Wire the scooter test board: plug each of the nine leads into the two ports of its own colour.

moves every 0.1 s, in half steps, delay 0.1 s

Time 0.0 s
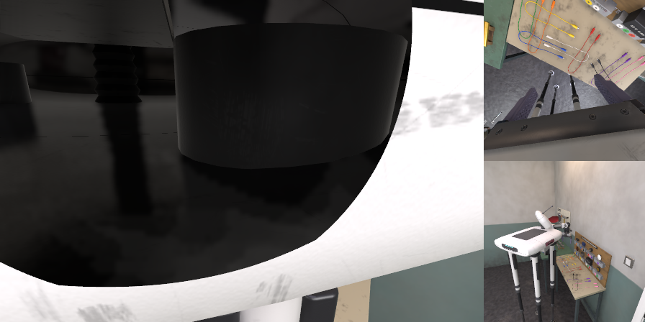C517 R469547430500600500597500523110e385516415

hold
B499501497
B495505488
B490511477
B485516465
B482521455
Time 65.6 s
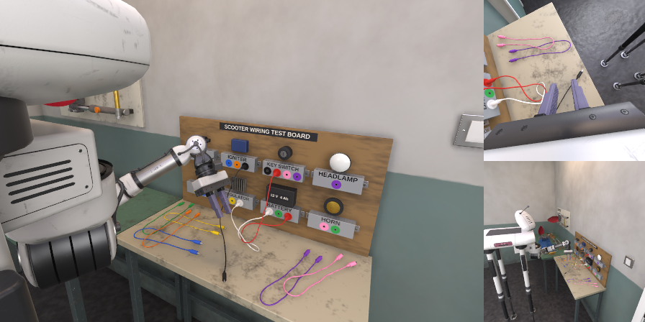C517 R493603415540583460430500429026e396589398

R502558469498560499500e521466524
R502560473500558500500e526464527
R501562475500552500500e531478523
R500564477500544500500e531504514
R500572479500532500500e523522504
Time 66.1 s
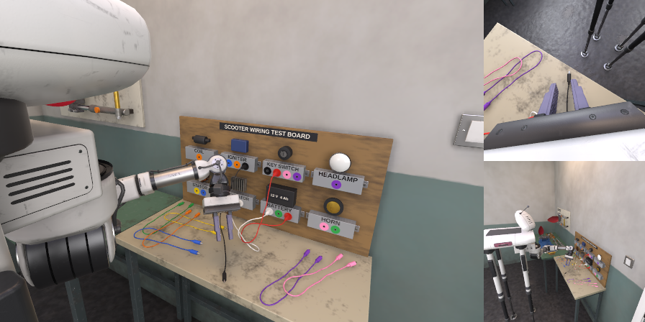C517 R493621406511582444402499480026e403582405

R498572483500522500500
R500556488
R501536491502504501500
R500520496
hold
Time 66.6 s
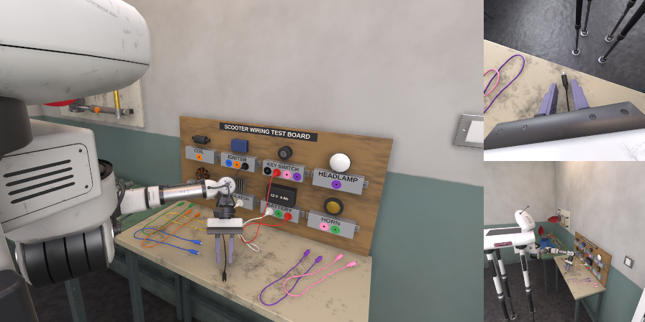C517 R493635402502582443400499495026e406587404

R500502500
hold
hold
R501508494499500497500e497516498
R501518487
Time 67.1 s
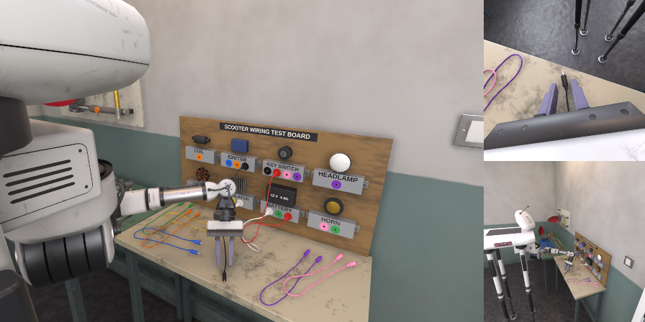C517 R493636402502582443400499495026e406588404

R502526485500498500500
R502528489
R501526494
R501518498
R500508500
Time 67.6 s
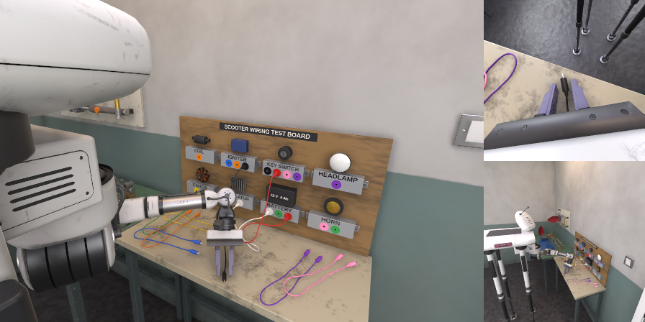C517 R493643399503582443400500494026e405593402

hold
R500500500500500500474
hold
hold
hold
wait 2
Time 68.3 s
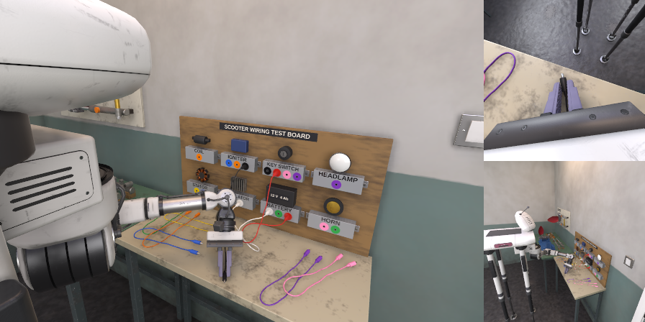C517 R493643399503582443400500494012e405593402

hold
hold
R500478500
R500454500500498500500
R500428500500492500500e489468507
R500412500498484499500e483462506
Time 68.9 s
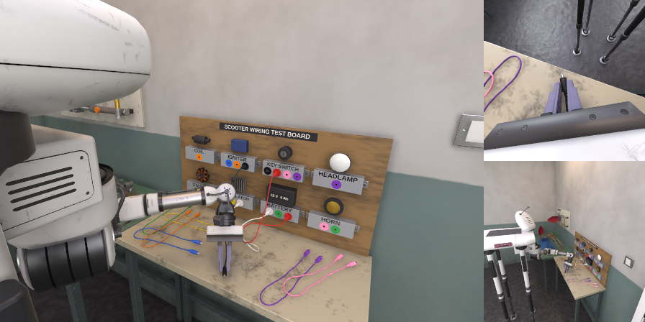C517 R493637399504582443400500493011e405592402

R502412501498472499500e472468497
R503422502500458500500e460474488
R506428506500448500500
R509430512498442499500
R512432519498438499500
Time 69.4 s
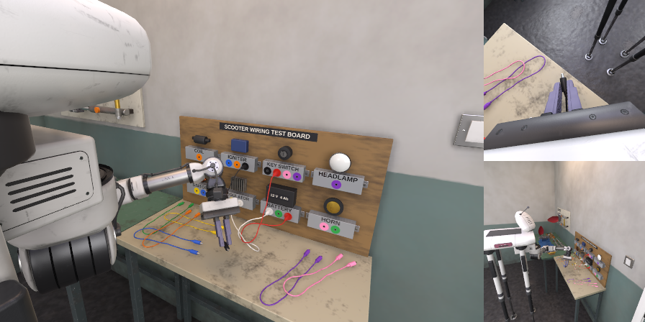C517 R494615400524582448409500458011e397583401

R515434525500436500500e465470484
R520436530500438500500e469462489
R521438535500438500500e475460492
R522442538500438500500e482462494
R522444541500438500500e488454497
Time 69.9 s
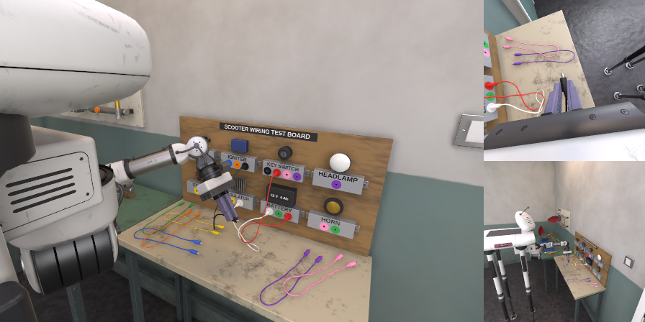C517 R499597409549582471449500414011e388575398

R523444544500436500500e491446499
R523444544498436499500e493442500
R524446546501438498500e501434503
R525450549501438498500e509432505
R527454553500436500500
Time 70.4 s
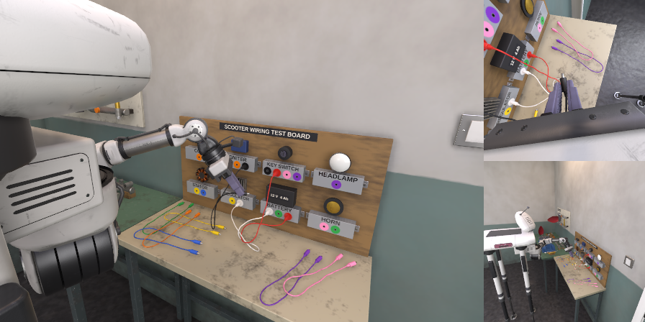C517 R506580422557582507511500401011e387555398

R529462557500436500500
R531470562500436500500
R530478564501436498500
R531486567501438498500e559440518
R531494567498440499500e568446519
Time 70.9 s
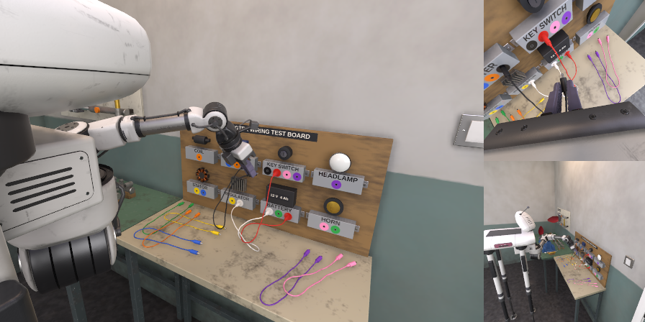C517 R513573437546582535561500420011e396541402

R531500567498446499500e571460521
R532502565500456500500e571476521
R526502555500470500500e557488517
R519502539500482500500
R510502522
